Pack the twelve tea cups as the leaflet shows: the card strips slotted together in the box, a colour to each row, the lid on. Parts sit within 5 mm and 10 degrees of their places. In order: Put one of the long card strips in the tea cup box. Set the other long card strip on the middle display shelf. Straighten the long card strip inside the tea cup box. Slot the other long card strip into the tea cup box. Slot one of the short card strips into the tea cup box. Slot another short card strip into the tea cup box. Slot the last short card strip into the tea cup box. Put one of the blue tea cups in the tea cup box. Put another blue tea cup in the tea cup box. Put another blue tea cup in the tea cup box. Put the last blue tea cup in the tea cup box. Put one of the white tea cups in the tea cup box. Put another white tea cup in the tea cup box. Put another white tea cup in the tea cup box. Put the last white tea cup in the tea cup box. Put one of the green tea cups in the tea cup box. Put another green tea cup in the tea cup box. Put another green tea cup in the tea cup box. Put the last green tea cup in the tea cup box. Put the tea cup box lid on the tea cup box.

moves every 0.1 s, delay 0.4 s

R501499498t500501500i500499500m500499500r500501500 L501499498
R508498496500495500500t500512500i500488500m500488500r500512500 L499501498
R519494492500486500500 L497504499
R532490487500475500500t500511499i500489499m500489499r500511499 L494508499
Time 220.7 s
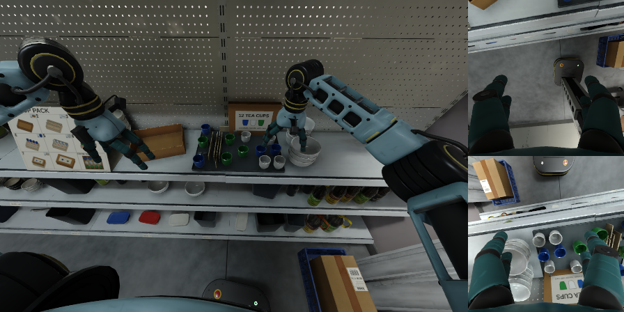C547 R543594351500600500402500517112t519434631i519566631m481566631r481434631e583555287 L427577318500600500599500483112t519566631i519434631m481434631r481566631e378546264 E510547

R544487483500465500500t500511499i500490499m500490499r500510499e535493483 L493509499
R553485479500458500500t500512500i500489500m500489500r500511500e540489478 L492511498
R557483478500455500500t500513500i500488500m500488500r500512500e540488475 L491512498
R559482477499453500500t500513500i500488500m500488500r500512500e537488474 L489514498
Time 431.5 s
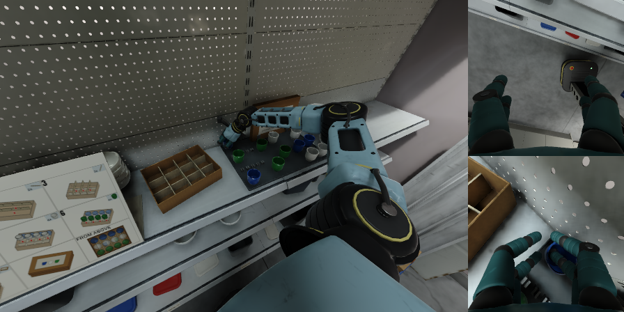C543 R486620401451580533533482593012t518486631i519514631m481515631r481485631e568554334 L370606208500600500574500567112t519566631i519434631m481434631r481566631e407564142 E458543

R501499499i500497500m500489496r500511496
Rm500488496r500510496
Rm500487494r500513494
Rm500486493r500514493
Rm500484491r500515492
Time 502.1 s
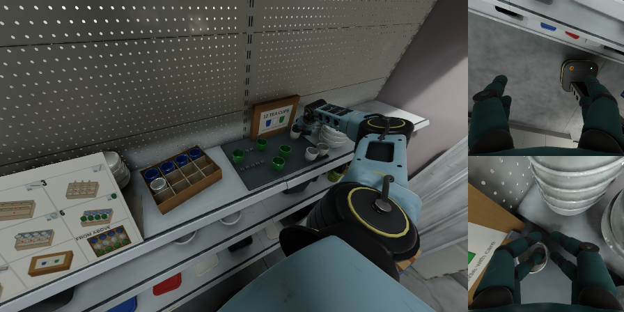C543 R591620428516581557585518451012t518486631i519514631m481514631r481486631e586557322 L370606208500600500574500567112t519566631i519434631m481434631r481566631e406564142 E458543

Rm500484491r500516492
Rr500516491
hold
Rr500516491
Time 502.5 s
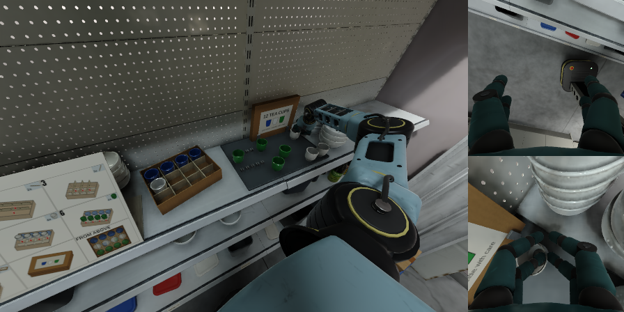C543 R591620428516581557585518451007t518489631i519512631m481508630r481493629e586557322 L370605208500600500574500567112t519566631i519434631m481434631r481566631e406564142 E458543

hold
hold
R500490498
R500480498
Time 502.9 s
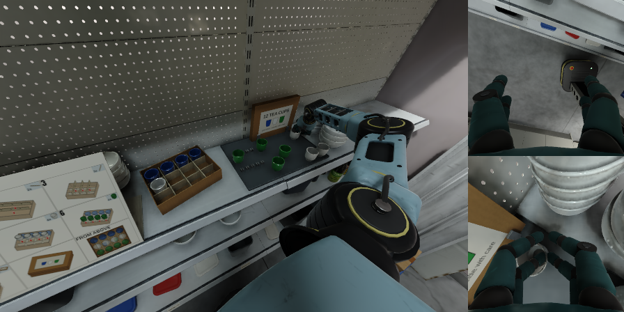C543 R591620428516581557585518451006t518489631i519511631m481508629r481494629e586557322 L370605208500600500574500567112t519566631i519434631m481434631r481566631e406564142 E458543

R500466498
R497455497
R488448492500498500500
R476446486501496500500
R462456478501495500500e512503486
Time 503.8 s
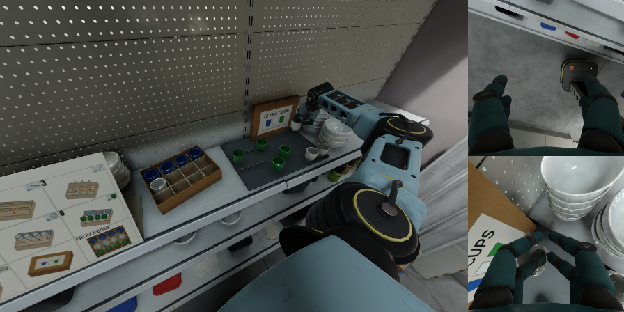C543 R587602425514581557586518453006t518489631i519511631m481508629r481494629e590556319 L370605208500600500574500567112t519566631i519434631m481434631r481566631e406564142 E458543

R434499464499495501500
R434500463499495501500
R434500463500494501500
R435501463499494501500
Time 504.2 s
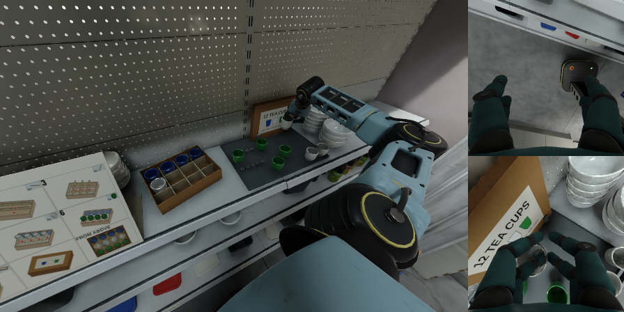C543 R569596416512580559589518458006t518489631i519511631m481508629r481494629e594557314 L370605208500600500574500567112t519566631i519434631m481434631r481566631e406564142 E458543

R435501464499494500500
R434501464499494500500
R434500464499495500500
R434500464499495501500
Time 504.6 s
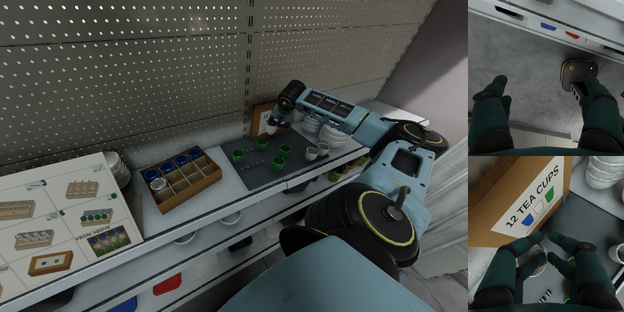C543 R548595405508580559591518463006t518489631i519511631m481508629r481494629e594557314 L370605208500600500574500567112t519566631i519434631m481434631r481566631e406564142 E458543

R435500464499494501500
R435500464500494501500
R435500464500494501500e465488526 Le500500499
R435500464500494501500
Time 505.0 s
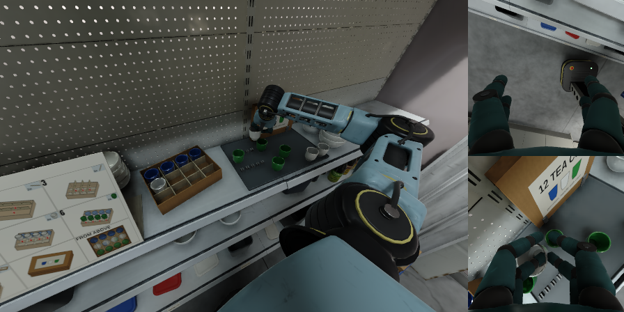C543 R528595394505580560593518468006t518489631i519511631m481508629r481494629e590556319 L370605208500600500574500567112t519566631i519434631m481434631r481566631e406564142 E458543

R436499464499495500500
R437499464499495500500
R436500464500495500500
R436500464500494501500
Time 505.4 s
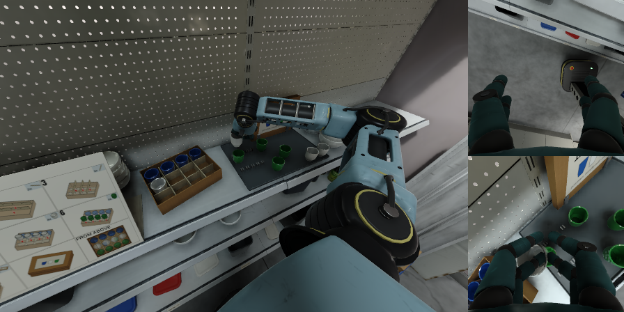C543 R507596383501580560595518474006t518489631i519511631m481508629r481494629e581553327 L370605208500600500574500567112t519566631i519434631m481434631r481566631e407564142 E458543

R436500464500494501500
R436499465500494501500e438489511
R436499465499494501500
R437500465499494501500
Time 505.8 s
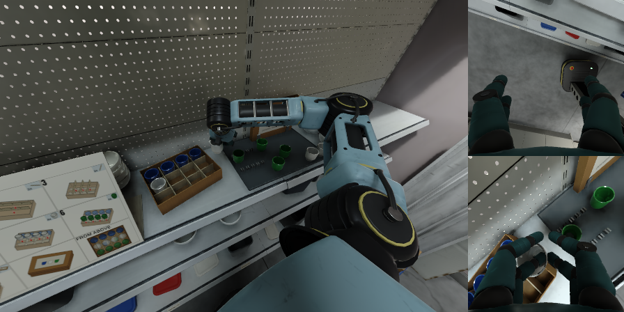C543 R489595374499580559596518478006t518489631i519511631m481508629r481494629e566549335 L370605208500600500574500567112t519566631i519434631m481434631r481566631e407564142 E458543

R439502466500495501500
R446508469500495501500
R456514474
R472519483500497501500
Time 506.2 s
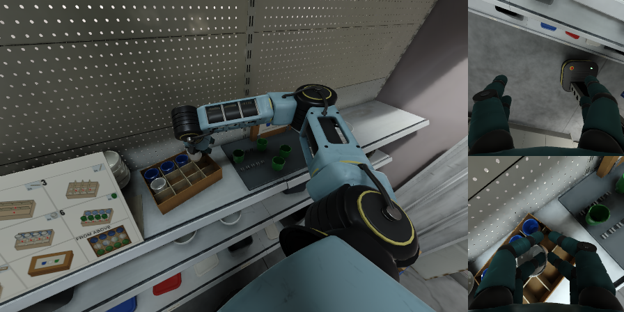C543 R466596362495580559597518484006t518489631i519511631m481508629r481494629e548546339 L370605208500600500574500567112t519566631i519434631m481434631r481566631e407564142 E458543

R486520491
R496515497
hold
hold
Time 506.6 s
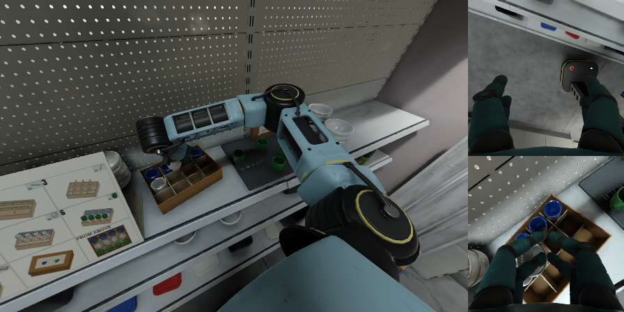C543 R449598352492581559598518489006t518489631i519511631m481508629r481494629e530545338 L370605208500600500574500567112t519566631i519434631m481434631r481566631e407564142 E458543

hold
hold
hold
R502500500
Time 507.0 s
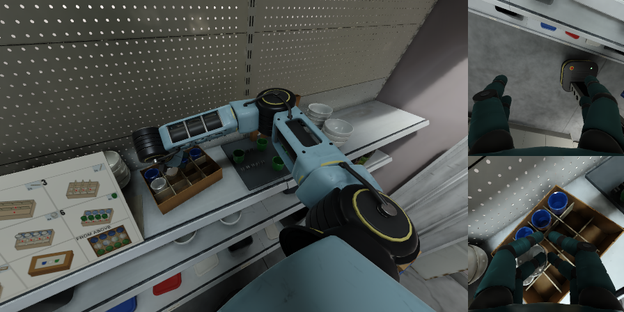C543 R447603351491580559598518490006t518489631i519511631m481508629r481494629e525548338 L370605208500600500574500567112t519566631i519434631m481434631r481566631e407564142 E458543

R503500500
R504501501
hold
hold
hold
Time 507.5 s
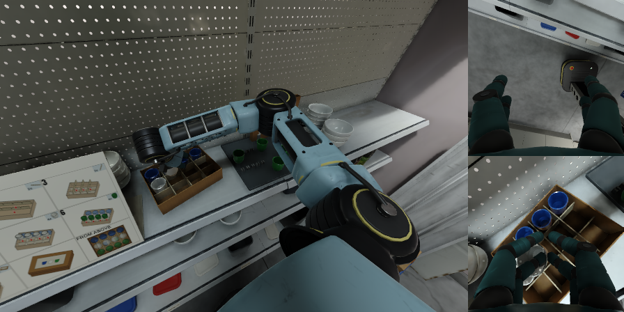C543 R447603351491580559598519490006t518489631i519511631m481508629r481494629e525548338 L370605208500600500574500567112t519566631i519434631m481434631r481566631e407564142 E458543

hold
R501511502
R501524504
R501535504
R501539502500500500500
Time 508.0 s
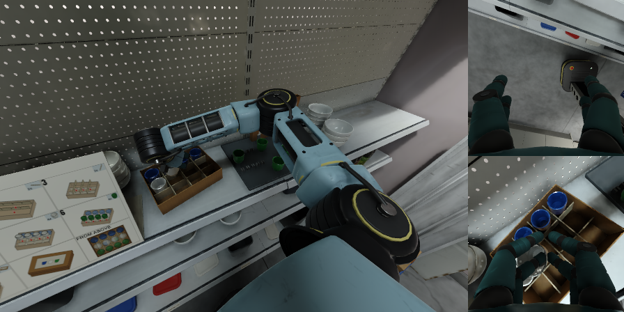C543 R447604351491580559598519490006t518489631i519511631m481508629r481494629e526548338 L370605208500600500574500567112t519566631i519434631m481434631r481566631e407564142 E458543

R502535500
R502527499
R502517499
hold
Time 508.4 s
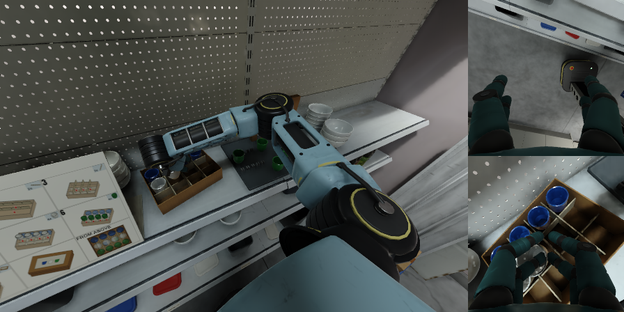C543 R447611353491580559598518490006t518489631i519511631m481508629r481494629e525551338 L370605208500600500574500567112t519566631i519434631m481434631r481566631e407564142 E458543

hold
hold
R502500500
hold
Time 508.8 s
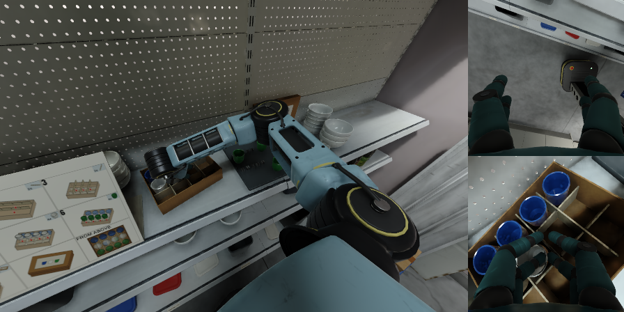C543 R447619352491580559598518490006t518489631i519511631m481508629r481494629e524555338 L370605208500600500574500567112t519566631i519434631m481434631r481566631e407564142 E458543

Rm500504500r500492501
Rm500506500r500489501
Rm500508499
Rm500504500r500492501
Rm500499500r500499500
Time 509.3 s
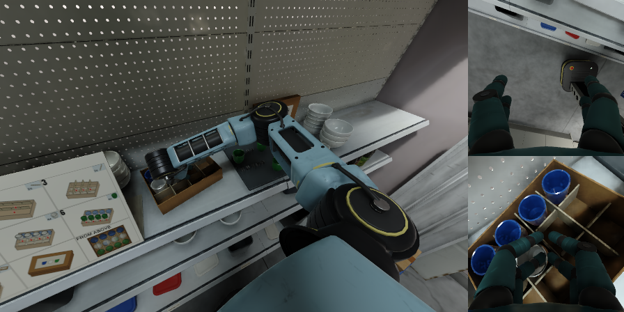C543 R447620352491580559598518490006t518489631i519511631m481508629r481494629e524555338 L370605208500600500574500567112t519566631i519434631m481434631r481566631e407564142 E458543

Rm500496501r500502500
Rm500494501r500503500
Rm500498501
hold
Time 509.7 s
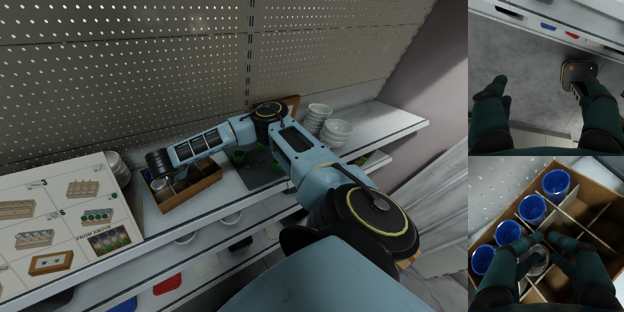C543 R447620352491580559598518490006t518489631i519511631m481514629r481483630e524555338 L370605208500600500574500567112t519566631i519434631m481434631r481566631e407564142 E458543

hold
Rm500501500
hold
R500499500
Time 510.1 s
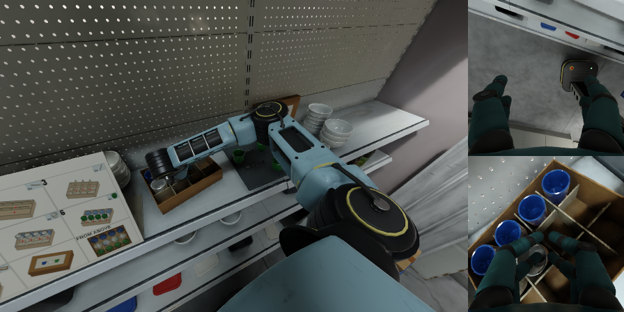C543 R447620352491580559598518490006t518489631i519511631m481510630r481485630e524555338 L370605208500600500574500567112t519566631i519434631m481434631r481566631e407564142 E458543

hold
hold
hold
hold
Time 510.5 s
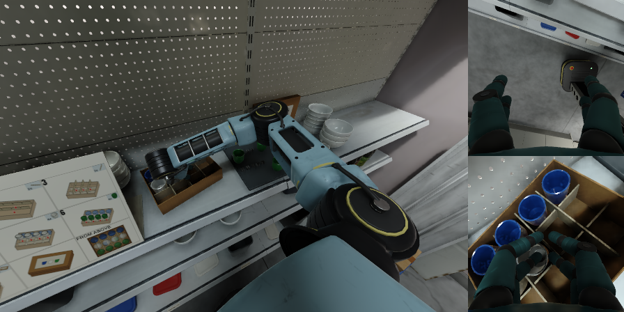C543 R447620352491580559598518490006t518489631i519511631m481511630r481486630e524555338 L370605208500600500574500567112t519566631i519434631m481434631r481566631e407564142 E458543

R502488500t500497500i500503500m500503501r500500501
R502476500
R506460501500502500500e506480501
R512452502500504500500
R528452505500506500500
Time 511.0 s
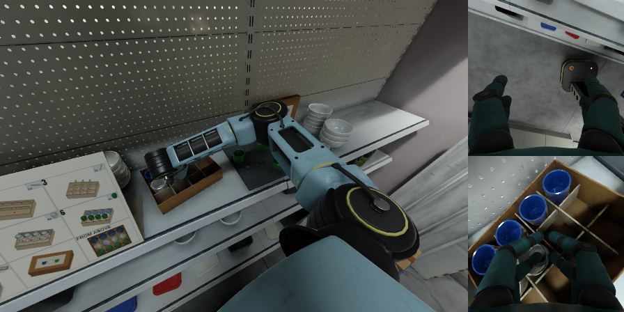C543 R447620352491580559598518490006t518489631i519511631m481511630r481486630e524555338 L370605208500600500574500567112t519566631i519434631m481434631r481566631e407564142 E458543

R544460508500508500500
R559473511500508500500
R568484513500509499500
R572492514500509499500
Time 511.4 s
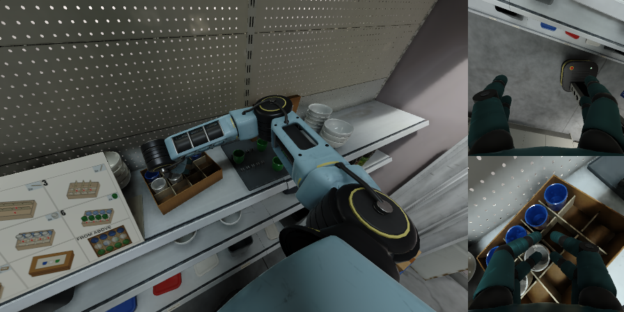C543 R448611353492580559598518488012t518486631i519514631m481514631r481486631e526551338 L370606208500600500574500567112t519566631i519434631m481434631r481566631e407564142 E458543

R574497514500510499500
R574499514500510499500
R574500514500510499500
R574501514500509499500
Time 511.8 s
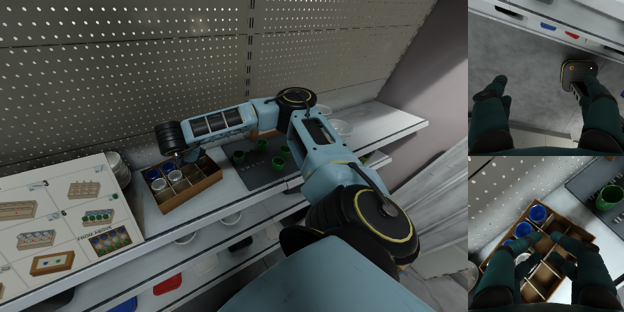C543 R463601356496580559596519481012t518486631i519514631m481514631r481486631e540548340 L370606208500600500574500567112t519566631i519434631m481434631r481566631e407564142 E458543

R575501514500509499500
R575500514500509499500
R575500513499510499500
R574500513500510499500e554517457
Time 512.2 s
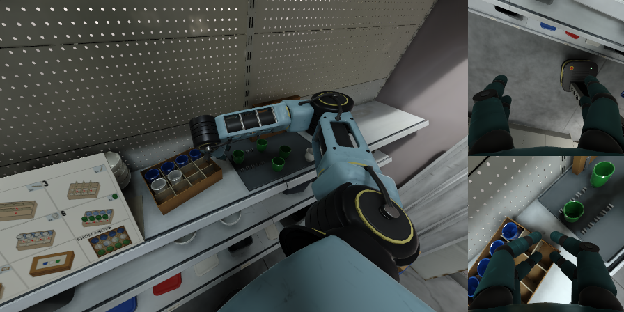C543 R486600360502580560594519472012t518486631i519514631m481514631r481486631e561550337 L370606208500600500574500567112t519566631i519434631m481434631r481566631e407564142 E458543

R574500513500510499500e550518453
R574500513500509499500e544519451
R574500513500509499500e538519450
R573500513500509500500
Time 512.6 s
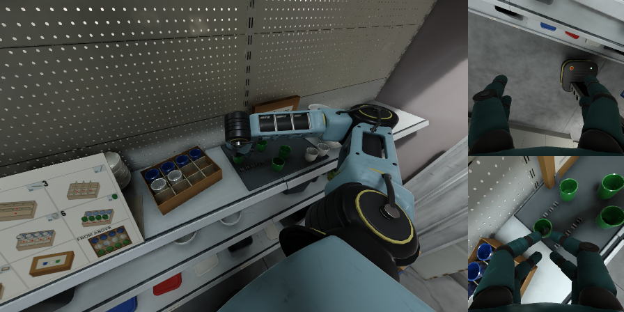C543 R506600364507580559591519464012t518486631i519514631m481514631r481486631e581554327 L370606208500600500574500567112t519566631i519434631m481434631r481566631e407564142 E458543

R573501513500509500500
R573500513500510500500
R574500513500510499500e517510458
R573499513500509499500e513511462
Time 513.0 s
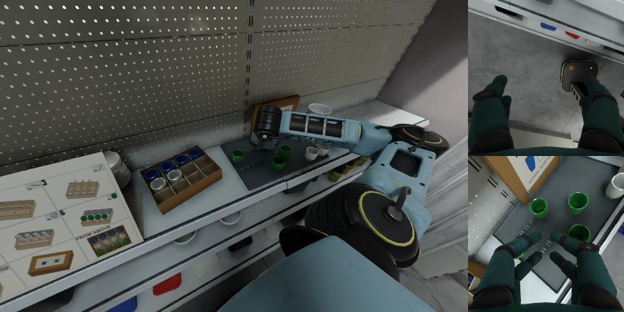C543 R529599369513581558587518455012t518486631i519514631m481514631r481486631e596558312 L370605208500600500574500567112t519566631i519434631m481434631r481566631e406564142 E458543

R573499513501509499500e510511465
R573499513501509499500
R573500513501509499500
R572504512500509499500e504502481
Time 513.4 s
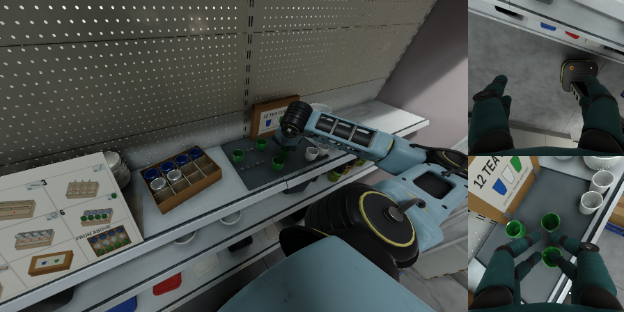C543 R554599374519581556582519446012t518486631i519514631m481514631r481486631e604563297 L370605208500600500574500567112t519566631i519434631m481434631r481566631e406564143 E458543

R569508512500509499500e503504484
R556518510500508500500
R540527507501506500500
R523530504
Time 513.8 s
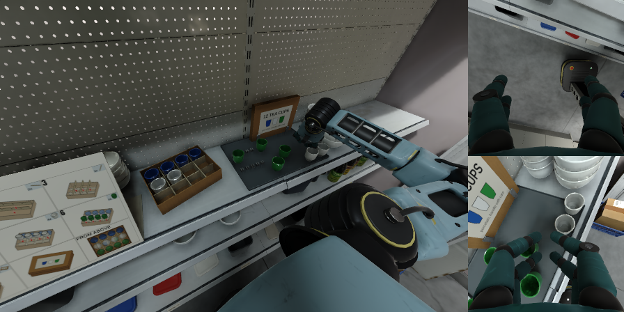C543 R577599379524581554577518438012t518486631i519514631m481514631r481486631e607565287 L370606208500600500574500567112t519566631i519434631m481434631r481566631e406564143 E458543

R511527502501502499500
R504518500
hold
hold
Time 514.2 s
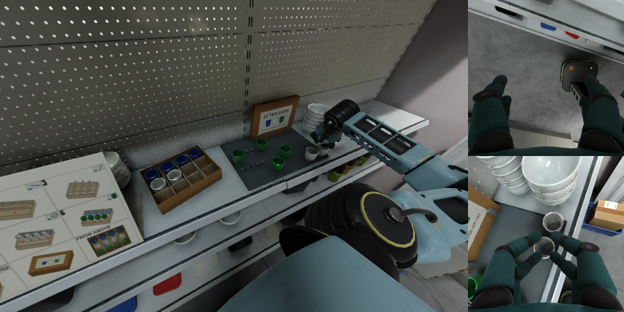C543 R596604383528581551571518432012t518486631i519514631m481514631r481486631e607566283 L370606208500600500574500567112t519566631i519434631m481434631r481566631e406564143 E458543

hold
hold
hold
hold
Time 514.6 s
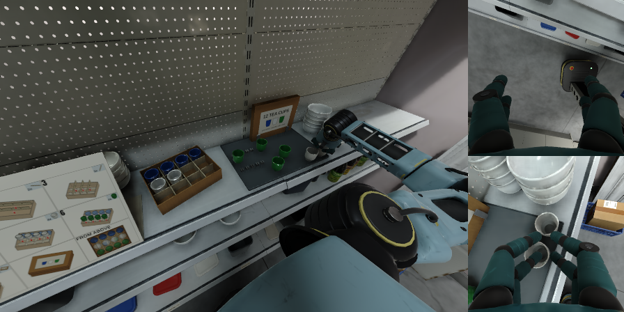C543 R599611383530580551570518431012t518486631i519514631m481514631r481486631e607566283 L370606208500600500574500567112t519566631i519434631m481434631r481566631e406564142 E458543

R499500500
hold
R499500499
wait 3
R500510501e499504502
R499520502e499505502
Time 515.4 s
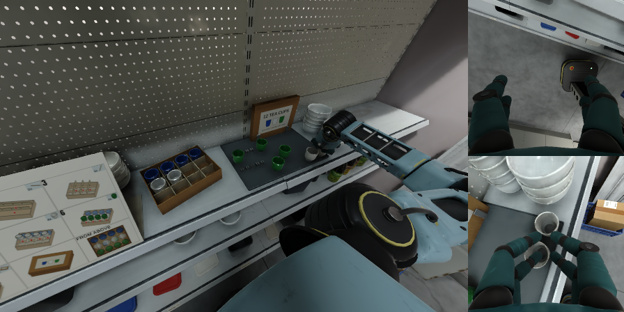C543 R598611383530580551570518431012t518486631i519514631m481514631r481486631e607566283 L370606208500600500574500567112t519566631i519434631m481434631r481566631e406564142 E458543

R499525502e499505502
R500523501e499504502
R500515500
R500508499
hold
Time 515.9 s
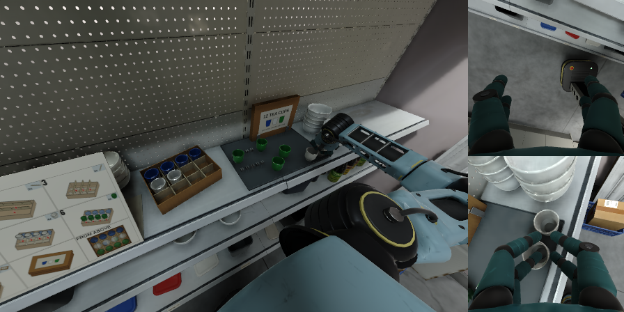C543 R598615383530580551570518431012t518486631i519514631m481514631r481486631e607567283 L370606208500600500574500567112t519566631i519434631m481434631r481566631e406564143 E458543

hold
hold
Rt500503500i500497500m500491498r500508499
Rm500488496r500513496
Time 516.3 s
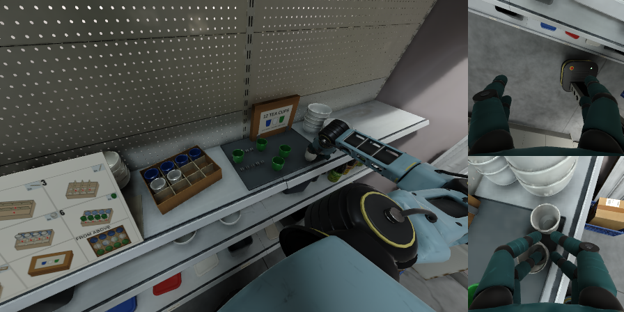C543 R598620384530580551570518431012t518486631i519514631m481514631r481486631e607568284 L370605208500600500574500567112t519566631i519434631m481434631r481566631e406564142 E458543

Rm500489496
Rm500491496r500509496
Rm500487493r500514492
Rm500484491r500515492
Rm500484491
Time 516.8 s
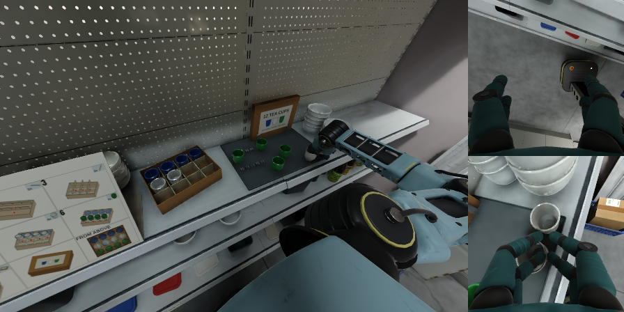C543 R598620384530580551570518431007t518489631i519512631m481508630r481492630e607568284 L370605208500600500574500567112t519566631i519434631m481434631r481566631e406564142 E458543

hold
Rm500484491
hold
hold
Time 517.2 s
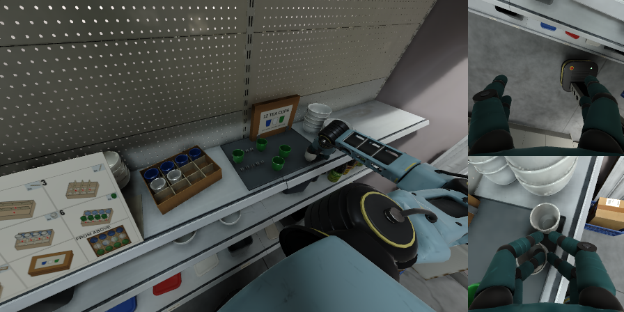C543 R598620384530580551570518431006t518489631i519511631m481507629r481493629e607568284 L370605208500600500574500567112t519566631i519434631m481434631r481566631e406564142 E458543

R500491499
R500480499
R500467499
R497456499e501495500
R487449497500497500500e500497502
R474447495500494500500e499497506
R457457493500492500500e499497509
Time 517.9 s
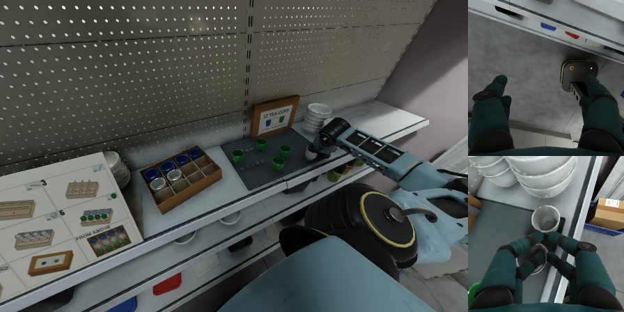C543 R598617384530580551570518431006t518489631i519511631m481506629r481493629e607567283 L370605208500600500574500567112t519566631i519434631m481434631r481566631e406564142 E458543

R443470491500491500500e498496514
R434484489500490500500e497496517
R429492489500490500500e495494523
R428498489500490500500e493494527
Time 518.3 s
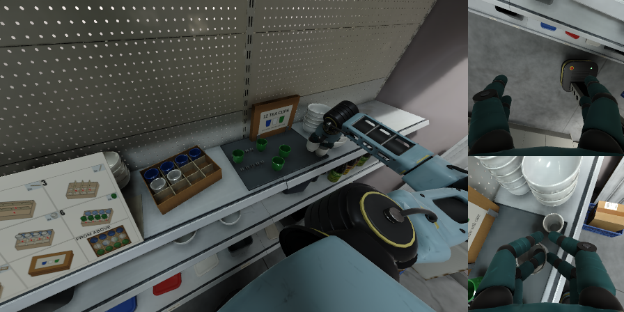C543 R593601383528580552572518433006t518489631i519511631m481506629r481493629e607566284 L370606208500600500574500567112t519566631i519434631m481434631r481566631e406564143 E458543

R427500488500490501500e491492531
R427500488500490501500e488492535
R427500488499489501500e486491538
R427499488499489501500
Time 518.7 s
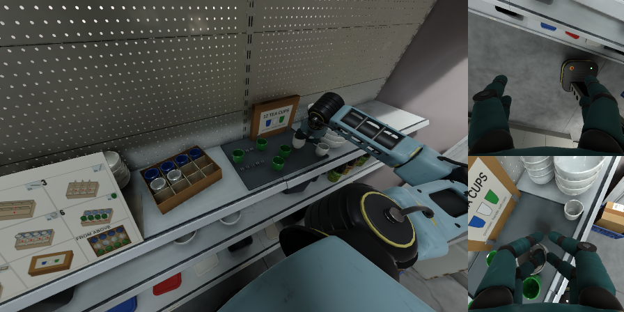C543 R573596380523580555579518441006t518489631i519511631m481506629r481493629e606565288 L370605208500600500574500567112t519566631i519434631m481434631r481566631e406564143 E458543

R427500488499489501500
R427500487500490501500
R428500487500490501500
R428500487500490501500
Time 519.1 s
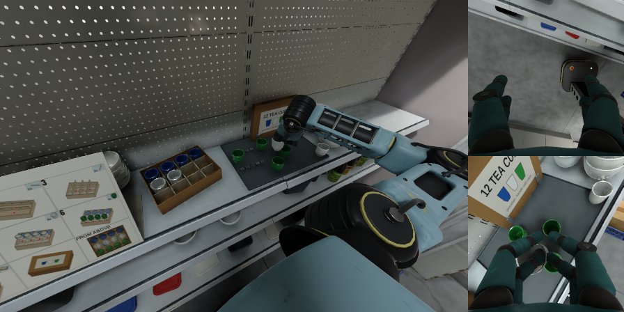C543 R553596377518580557584518449006t518489631i519511631m481506629r481493629e603562299 L370605208500600500574500567112t519566631i519434631m481434631r481566631e406564142 E458543

R428499488500490501500
R428499488500489500500
R428499487500489500500e447484539
R428500487500489501500e446483534
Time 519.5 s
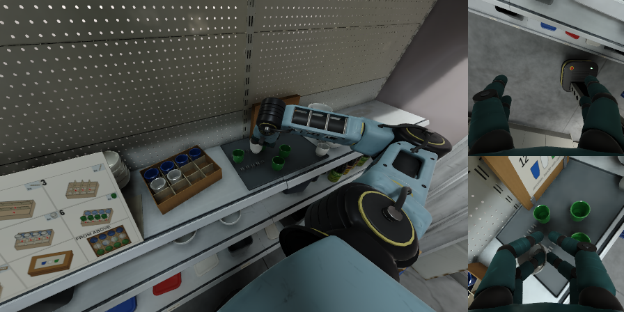C543 R527596373510580559590518459006t518489631i519511631m481506629r481493629e595557314 L370605208500600500574500567112t519566631i519434631m481434631r481566631e406564142 E458543

R429499487500490501500
R429499488500490501500
R429499488500490501500
R429500488500489501500
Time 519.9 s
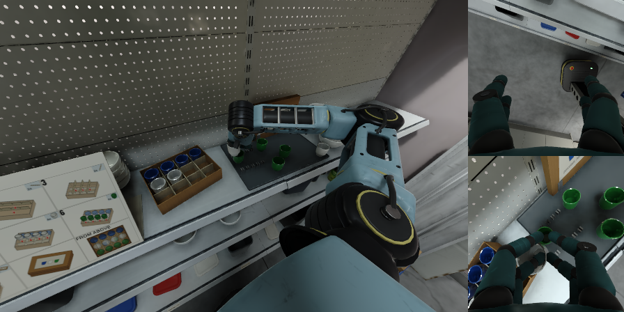C543 R504596369504580559594517469006t518489631i519511631m481506629r481493629e580553327 L370605208500600500574500567112t519566631i519434631m481434631r481566631e407564142 E458543

R431502488500490501500
R439507489500491501500
R450513491500493501500
R468519494500495501500
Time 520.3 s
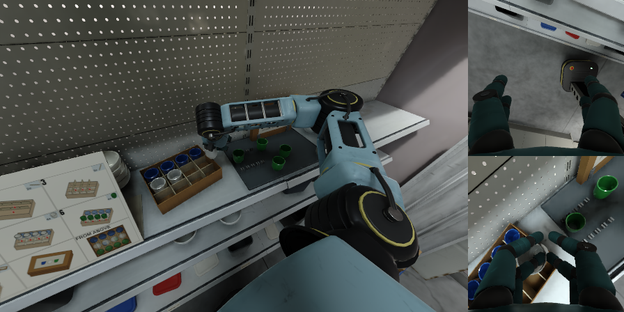C543 R481595366498581559596517479006t518489631i519511631m481506629r481493629e561548336 L370605208500600500574500567112t519566631i519434631m481434631r481566631e407564142 E458543

R483520497
R495516499
hold
hold
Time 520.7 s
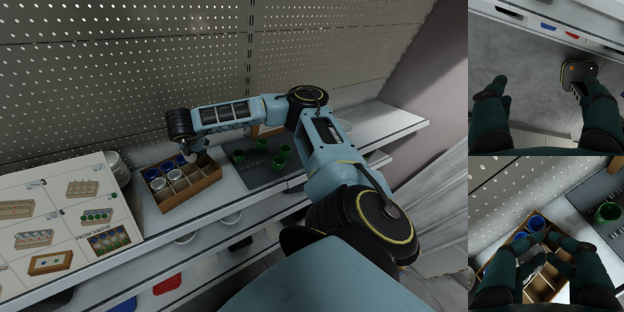C543 R462598363493581559598517488006t518489631i519511631m481506629r481493629e544547339 L370605208500600500574500567112t519566631i519434631m481434631r481566631e407564142 E458543

hold
hold
R501499500
hold
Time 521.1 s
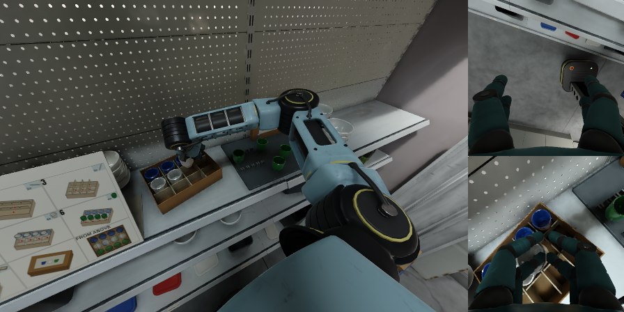C543 R459603362492581559598518490006t518489631i519511631m481506629r481493629e539549340 L370605208500600500574500567112t519566631i519434631m481434631r481566631e407564142 E458543

hold
R502499500
hold
R502499500
R502499500
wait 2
R502512499
R502524499
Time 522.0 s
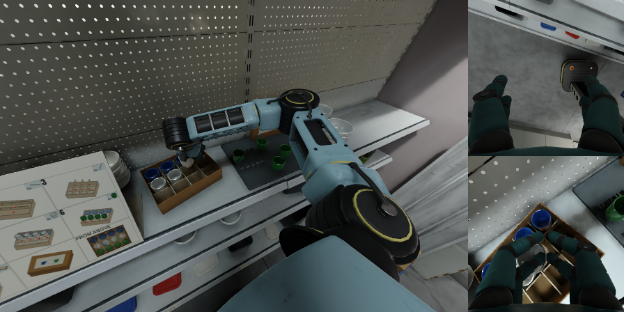C543 R459603362491581558598518490006t518489631i519511631m481506629r481493629e540549340 L370605208500600500574500567112t519566631i519434631m481434631r481566631e407564142 E458543

R502536499e497512501
R502540500500500501500e496514501
R502536500e496512500
R502528499e496510500
R502517499
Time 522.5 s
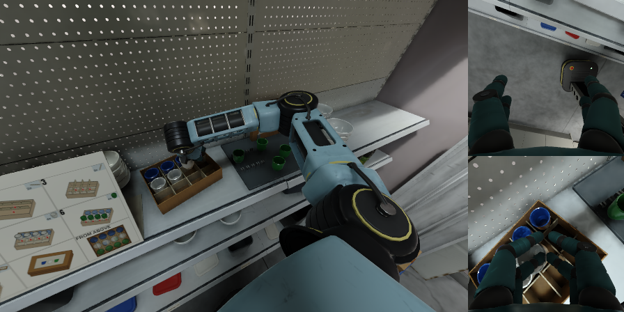C543 R460607362492581559598518490006t518489631i519511631m481506629r481493629e540550340 L370605208500600500574500567112t519566631i519434631m481434631r481566631e407564142 E458543

hold
hold
hold
hold
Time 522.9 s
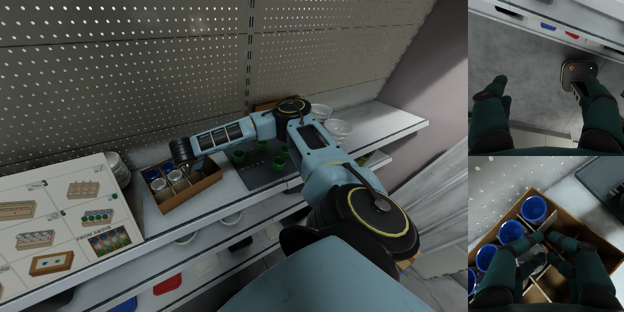C543 R460619362491581559598518490006t518489631i519511631m481506629r481493629e538555340 L370606208500600500574500567112t519566631i519434631m481434631r481566631e407564142 E458543

Rm500506501r500496499
Rm500510502r500492499
Rm500513502
R501500500m500508501r500493499
Rm500500501r500498501
